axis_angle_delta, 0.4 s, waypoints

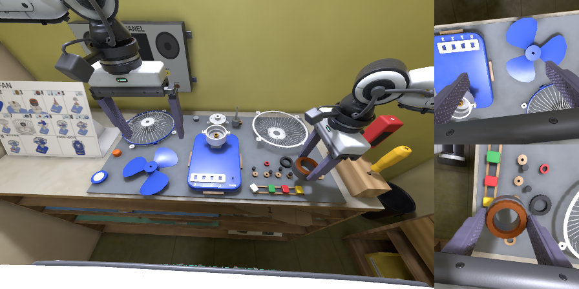R 399 -263 112, -1 0 -100, 100 0 -1, 69. L 412 178 221, 0 0 -100, -5 100 0, 128. Camera 148 3 489, 65 3 -76, 4 -100 0

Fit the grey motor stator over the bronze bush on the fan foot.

right position: 6.1 12.3 4.5; rotation: 0.48 -0.87 -0.03 0.3; gripper: 5.9
left position: 0.0 0.0 0.0; rotation: -1.00 -0.04 -0.07 0.1
